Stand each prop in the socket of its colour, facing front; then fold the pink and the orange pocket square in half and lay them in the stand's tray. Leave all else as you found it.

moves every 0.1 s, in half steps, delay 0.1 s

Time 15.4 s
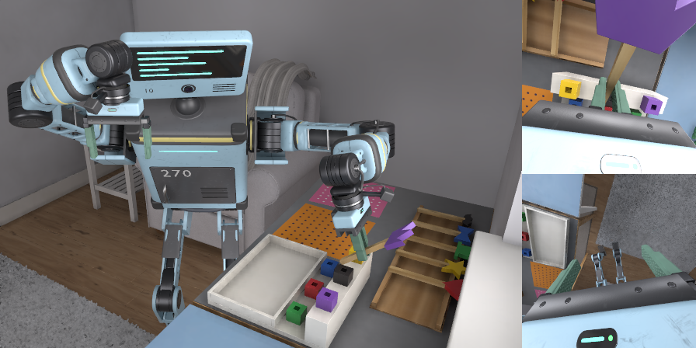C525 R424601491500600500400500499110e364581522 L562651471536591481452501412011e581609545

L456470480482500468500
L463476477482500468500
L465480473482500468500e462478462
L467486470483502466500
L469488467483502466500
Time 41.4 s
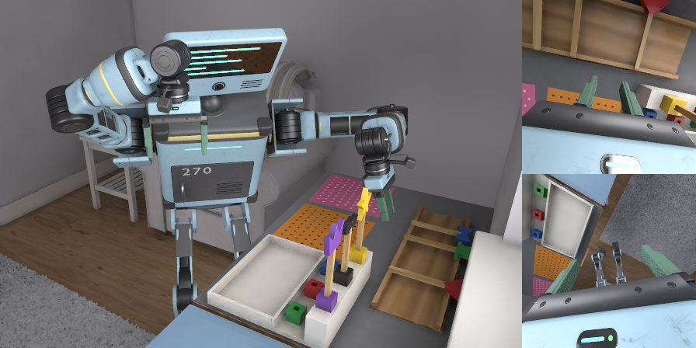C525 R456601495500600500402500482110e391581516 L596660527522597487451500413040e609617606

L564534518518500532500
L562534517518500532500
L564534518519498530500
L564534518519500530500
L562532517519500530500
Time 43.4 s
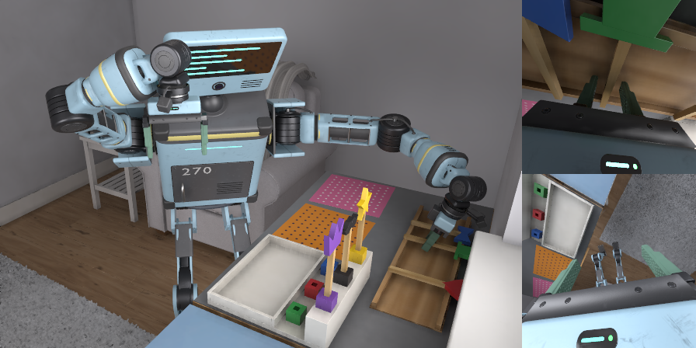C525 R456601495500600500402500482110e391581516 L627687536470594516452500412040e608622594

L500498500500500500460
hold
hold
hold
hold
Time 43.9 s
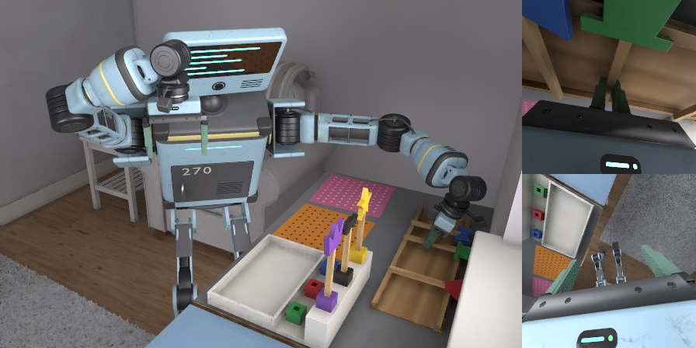C525 R456601495500600500402500482110e391581516 L627687536470594516452500412011e608622594

hold
L500496500
L498476499
L493456500499500497500
L467446501495500492500
L437444499492500486500
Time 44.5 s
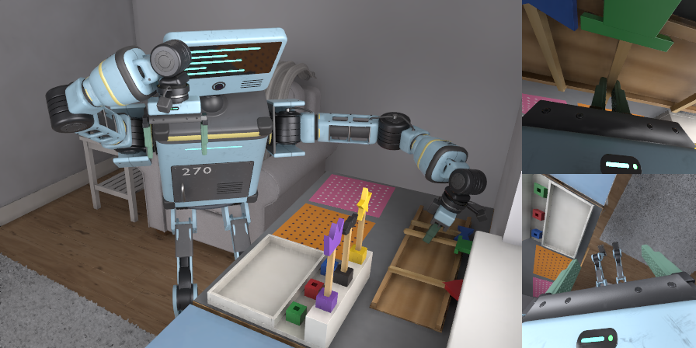C525 R456601495500600500402500482110e391581516 L623679536473595515452500412011e609620598

L418454499490500482500
L408464497488502481500
L405470498489502479500
L404470499489500479500
L404468499487500480500
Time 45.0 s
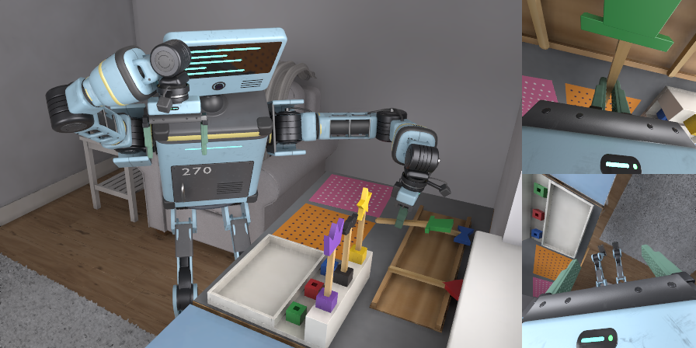C525 R456601495500600500402500482110e391581516 L596668536494600504452501412011e610620609

Re500500500 L403468497487500480500e499484494
L405468498489500479500
L404468495489502479500
L406472489488502478500
L409474477485500474500e484452420
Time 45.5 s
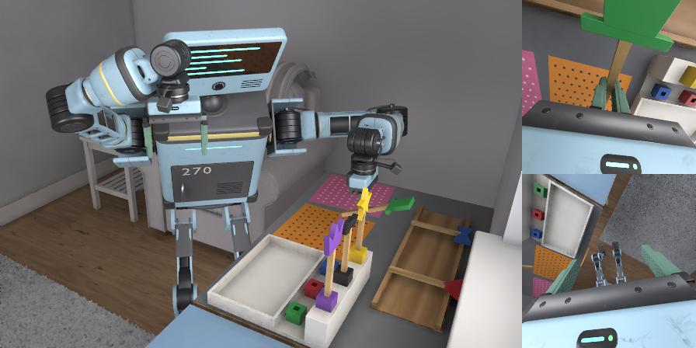C525 R456601495500600500402500482110e391581516 L573660535513599493451500413011e609614601

L415480459485500472500e473440399
L420484443483500471500
L429492428483500471500
L439498416481502470500
L451502408481502470500e421466388
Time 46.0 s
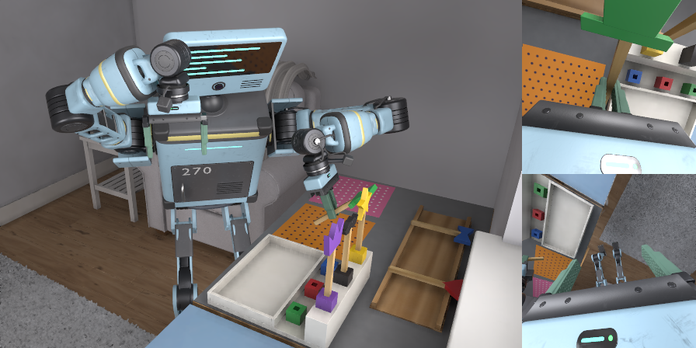C525 R455601495500600500402500482110e391581516 L552657518540589478451500413011e595600570

L456504404481500470500
L458504404482500468500
L458506404484502469500
L458506401483502471500
L459504402481502470500e398506430
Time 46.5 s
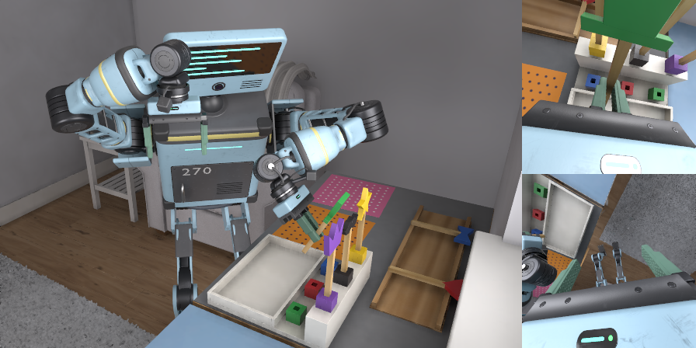C525 R456601495500600500402500482110e391581516 L539658492563569465451501413011e570598544

L458504404482502468500e397510439
L458502404482502468500e393518445
L458502404483502471500
L461502410485502472500
L469502432487500475500
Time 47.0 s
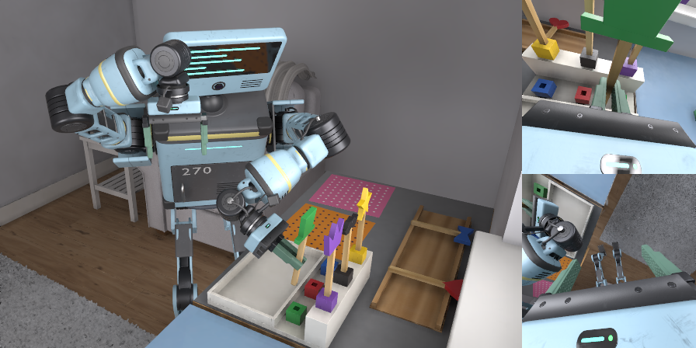C525 R455601495500600500402500482110e391581516 L527659466579542456451501413011e541604530

L480500452491500485500
L492500474495502492500
L501500491
hold
hold
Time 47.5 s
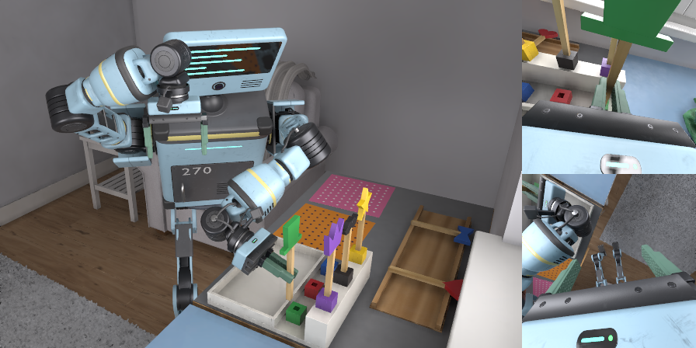C525 R456601495500600500402500482110e391581516 L524659460582534453450500413011e534608528

L519508493502498501500
L532516487501496503500
L525522490e504510498
L508522495
L498526499
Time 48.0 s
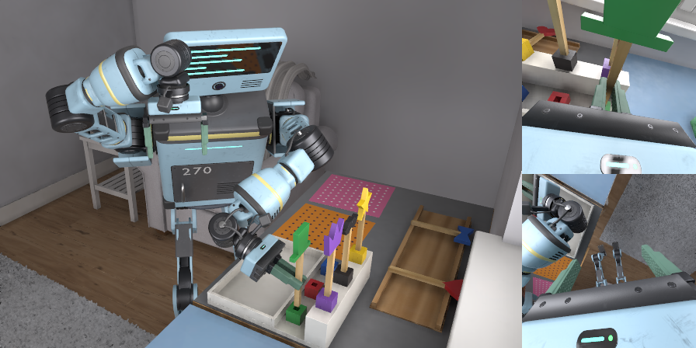C525 R456601495500600500402500482110e391581516 L529663458582535455452500412011e535610528

L500532500
L500536500
L500534500
L500522500
hold
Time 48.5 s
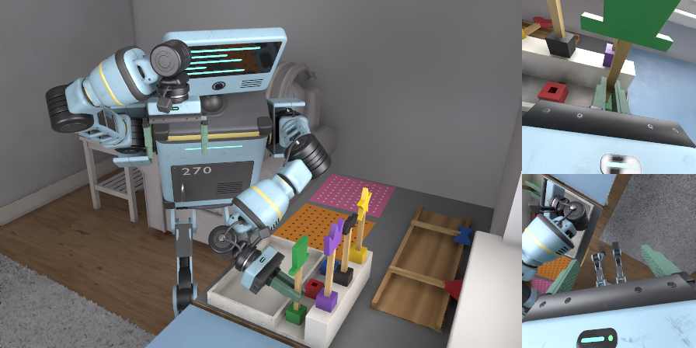C525 R455601495500600500402500482110e391581516 L529671458582535455452500412011e534616527

hold
hold
L500502500500500500519
hold
hold
hold
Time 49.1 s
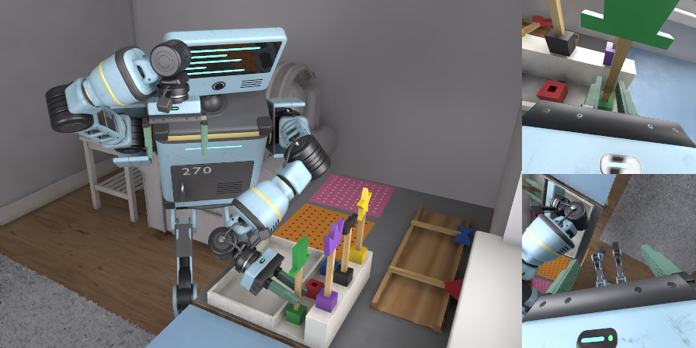C525 R456601495500600500402500482110e391581516 L529672458582535455452500412030e534616527

L492490505500500500510
L477476514
L475470534504502505500e505466503
L490472562509500512500e538450514
L518482582512500522500
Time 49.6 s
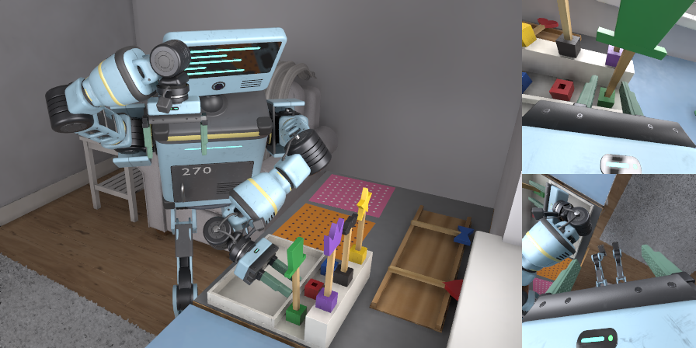C525 R455601495500600500402500482110e391581516 L525666465580540455451500413040e537609528

L543496590515500528500
L555504593518498532500
L558506592518498532500e613476553
L557506594518498532500
L558506597519498533500
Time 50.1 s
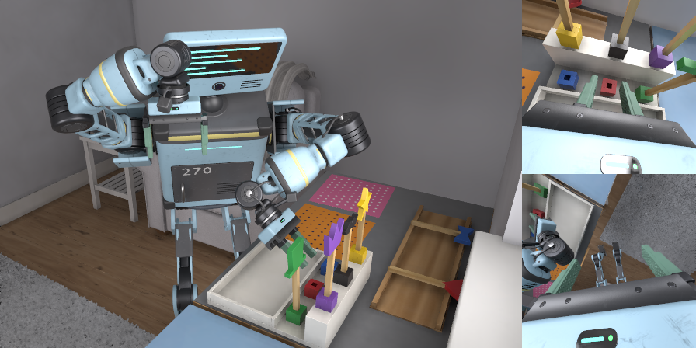C525 R455601495500600500402500482110e391581516 L538666490565566463451500413040e567602541

L556504596519498533500
L556506596519498533500e604506595
L557504594519498533500e595510605
L558504592519498533500e589516618
L562502583518498532500
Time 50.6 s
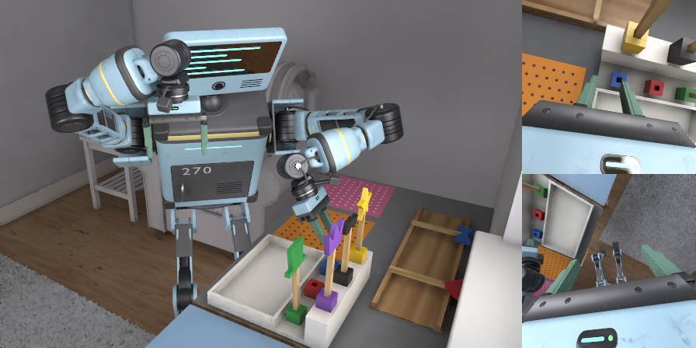C525 R455601495500600500402500482110e391581515 L554667516541588477451500413040e596604568

L571498567518500532500
L581498543521500531500
L593496517519498530500
L595494491516498527500
L593492471514500523500
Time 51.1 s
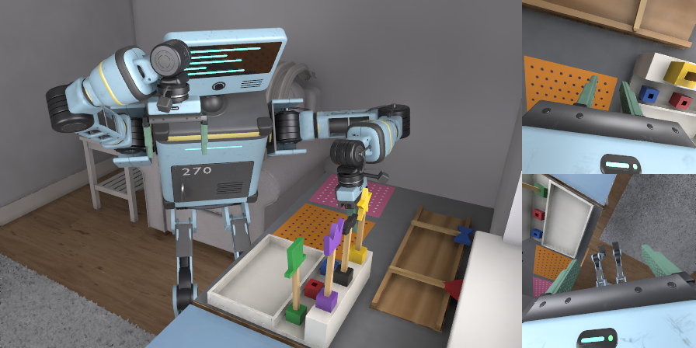C525 R456601495500600500402500482110e391581516 L580666523511599494452500412040e608613595

L590492457512500519500e497496489
L588494449512500519500e493490470
L579500445511500521500e487486452
L564512446512500522500e482494437
L550518446512500522500e477502427
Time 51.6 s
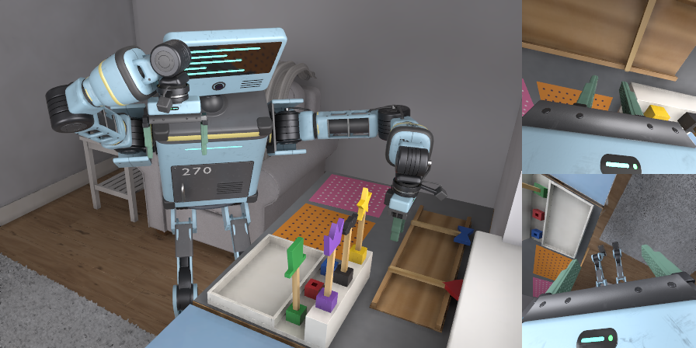C525 R456601495500600500402500482110e391581516 L599666511492600504452500412040e605612585

L534526448512500522500e470506418
L521530452513500520500e464514414
L513532456512500519500
L507530462508500517500
L503524472506500513500
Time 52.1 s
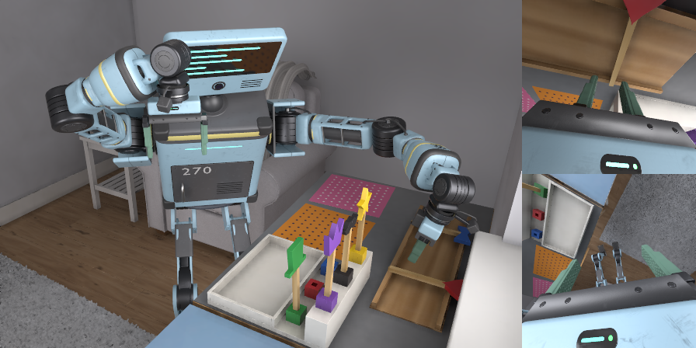C525 R456601495500600500402500482110e391581516 L605673499473595515452500412040e595617563

L499512486
L499504497502498501500
L502500501
hold
hold
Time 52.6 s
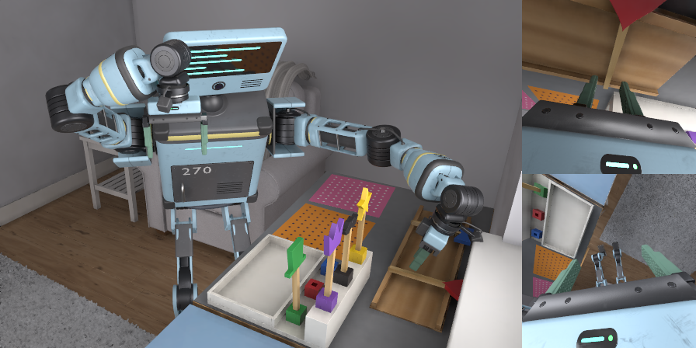C525 R456601495500600500402500482110e391581516 L605675497470594517452500412040e592619558

L501524498
L504548498
L502556497
L501548498
L501528498498500499500
